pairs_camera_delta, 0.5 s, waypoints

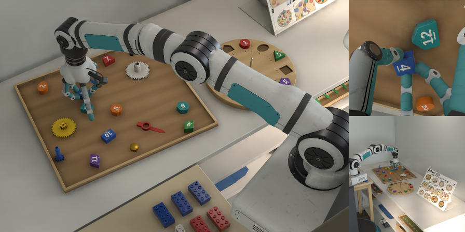R -286 -73 1667, -1 61 79, -100 3 -4, 27, tips 0 -21 145, 105 -34 136, 13 15 145, -14 19 146, -105 -34 135. Base. Camera 1316, 2 -61 -79

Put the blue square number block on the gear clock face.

position x=+66 y=-57 z=-55 rotation rx=+0.1 ry=+6.2 rz=+8.4 grip=-14 thumb thumb_x=+0 thumb_y=+12 thumb_z=-6 index index_x=-5 index_y=+2 index_z=+3 middle middle_x=-6 middle_y=-4 middle_z=-3 ring ring_x=+9 ring_y=-12 ring_z=-7 little little_x=+13 little_y=+4 little_z=+8 | base forward=+0 left=+0 turn_left=+0.0
